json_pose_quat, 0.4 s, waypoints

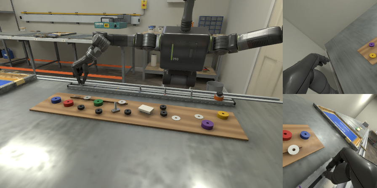R 474 -514 35, 9 -5 -99, 43 -90 8, 0, tips 16 35 125, 16 52 126, 6 44 67, -10 41 60, -22 40 54. L 504 381 333, 0 0 -100, -100 0 0, 96, tips 15 12 123, 21 -106 124, 4 -106 125, -13 -107 122, -28 -104 102. Base. Camera 1186 -51 337, -89 -17 -42, -20 98 2
{"right": {"position": [0.474, -0.514, 0.035], "rotation": [0.032, 0.973, 0.224, 0.040], "gripper": 0.000, "thumb": [0.016, 0.035, 0.125], "index": [0.016, 0.052, 0.126], "middle": [0.006, 0.044, 0.067], "ring": [-0.010, 0.041, 0.060], "little": [-0.022, 0.040, 0.054]}, "left": {"position": [0.504, 0.381, 0.333], "rotation": [0.001, 0.707, -0.707, 0.001], "gripper": 0.096, "thumb": [0.015, 0.012, 0.123], "index": [0.021, -0.106, 0.124], "middle": [0.004, -0.106, 0.125], "ring": [-0.013, -0.107, 0.122], "little": [-0.028, -0.104, 0.102]}, "base": [0.000, 0.000, 0.000]}

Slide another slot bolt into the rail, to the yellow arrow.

{"right": {"position": [0.474, -0.432, 0.035], "rotation": [0.022, 0.974, 0.223, 0.041], "thumb": [0.017, 0.041, 0.123], "index": [0.016, 0.049, 0.125], "middle": [0.006, 0.044, 0.068], "ring": [-0.010, 0.041, 0.061], "little": [-0.021, 0.041, 0.054]}}
